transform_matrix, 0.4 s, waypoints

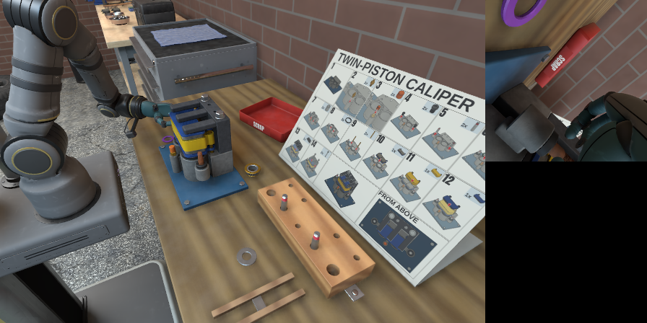R 370 38 94, 25 -97 -5, 97 25 0, 13, tips 14 21 91, 14 58 92, 5 37 62. Base. Camera 252 -620 457, 33 72 -62, 90 -44 -3
matrix: -0.015 0.968 0.249 0.370 0.052 0.249 -0.967 0.038 -0.999 -0.002 -0.054 0.094; gripper: 0.013; thumb: 0.014 0.021 0.091; index: 0.014 0.058 0.092; middle: 0.005 0.037 0.062
base: 0.000 0.000 0.000

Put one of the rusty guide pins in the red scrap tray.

matrix: -0.016 0.968 0.249 0.372 0.053 0.250 -0.967 0.030 -0.998 -0.002 -0.055 0.093; index: 0.014 0.057 0.092; middle: 0.005 0.036 0.063
